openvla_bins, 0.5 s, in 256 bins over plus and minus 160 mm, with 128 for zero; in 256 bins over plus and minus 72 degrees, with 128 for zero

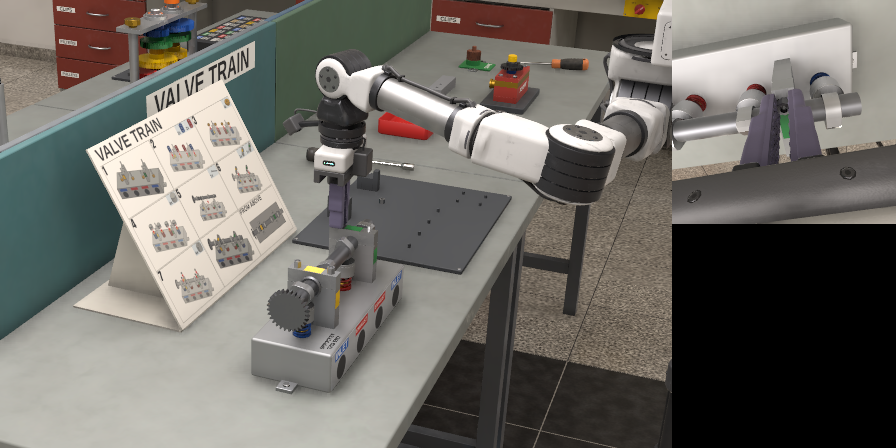R 4 -10 1698, -3 92 39, 32 -36 88, 9. Base. Camera 1671, 3 -92 -39

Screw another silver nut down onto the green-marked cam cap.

128 128 128 128 128 127 56 128 128 128
